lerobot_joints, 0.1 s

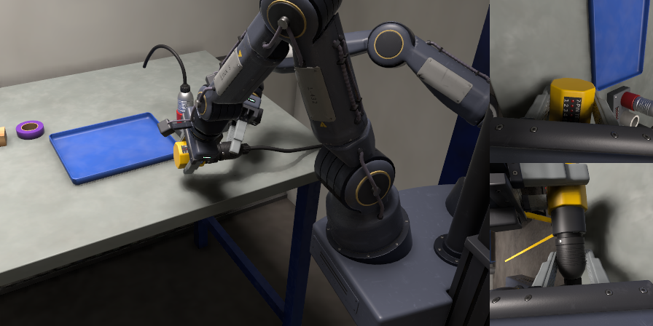R joints -41 83 7 39 28 81 137, 363 328 75, -61 45 -65, 75 5 -66, 40. L joints 95 3 57 130 -41 6 86, 366 432 75, 52 17 -84, 85 -3 53, 55. Torso joints 462. Camera -620 667 732, 78 -29 -55, -33 -94 4
{"right_j1.pos": -41.1, "right_j2.pos": 82.7, "right_j3.pos": 6.8, "right_j4.pos": 39.0, "right_j5.pos": 27.9, "right_j6.pos": 80.8, "right_j7.pos": 137.3, "right_grip.pos": 36, "left_j1.pos": 94.7, "left_j2.pos": 3.2, "left_j3.pos": 56.8, "left_j4.pos": 130.0, "left_j5.pos": -41.4, "left_j6.pos": 5.9, "left_j7.pos": 86.1, "left_grip.pos": 50, "t1.pos": 462.1}

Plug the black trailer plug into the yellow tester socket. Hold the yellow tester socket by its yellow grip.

{"right_j1.pos": -42.0, "right_j2.pos": 83.7, "right_j3.pos": 7.0, "right_j4.pos": 37.1, "right_j5.pos": 28.5, "right_j6.pos": 79.7, "right_j7.pos": 138.3, "right_grip.pos": 1, "left_j1.pos": 94.6, "left_j2.pos": 3.1, "left_j3.pos": 58.3, "left_j4.pos": 130.9, "left_j5.pos": -40.1, "left_j6.pos": 6.5, "left_j7.pos": 85.6, "left_grip.pos": 41, "t1.pos": 462.2}
